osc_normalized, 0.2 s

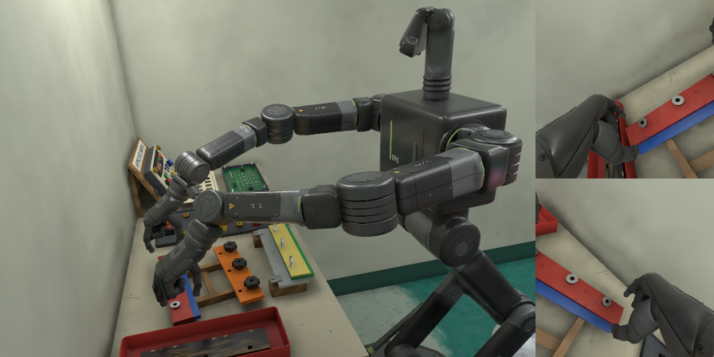R 715 -96 85, 0 0 -100, 99 14 0, 37, tips 15 11 124, 15 82 125, 6 44 75, -10 40 66, -22 39 60. L 683 132 84, 0 0 -100, -99 -14 0, 37, tips 15 -11 124, 15 -82 125, 6 -43 74, -10 -40 66, -22 -39 60. Base. Camera 624 870 637, -19 -90 -38, -97 23 -7

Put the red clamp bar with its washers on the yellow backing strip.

[0.001, -0.001, -0.154, 0.000, 0.000, 0.000, 0.30, 0.006, 0.020, 0.000, 0.000, -0.019, 0.000, 0.000, 0.000, 0.000, 0.000, 0.000, 0.000, 0.000, 0.000, 0.000, 0.004, 0.000, -0.161, 0.000, -0.001, -0.014, 0.31, -0.001, -0.016, 0.000, 0.000, 0.020, 0.000, 0.000, 0.000, 0.000, 0.000, 0.000, 0.000, 0.000, 0.000, 0.000, 0.000, 0.000, 0.000]
